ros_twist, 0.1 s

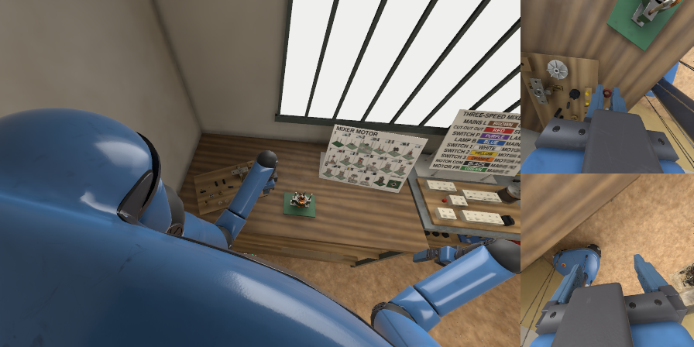R 452 -441 202, 0 0 -100, 0 -100 0, 94. L 451 215 141, 0 0 -100, -72 -69 0, 17. Base. Head 30 58. Camera 90 35 922, 46 27 -85, 50 -87 0

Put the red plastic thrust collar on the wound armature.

right_twist: {linear: {x: 0.000, y: 0.000, z: 0.000}, angular: {x: 0.00, y: 0.00, z: 0.00}}
right_gripper: {position: 0.094}
left_twist: {linear: {x: 0.072, y: -0.205, z: 0.090}, angular: {x: 0.00, y: 0.00, z: 0.00}}
left_gripper: {position: 0.000}
cmd_vel: {linear: {x: 0.000, y: 0.000}, angular: {z: 0.00}}
head: {pan: 0.00, tilt: 0.00}
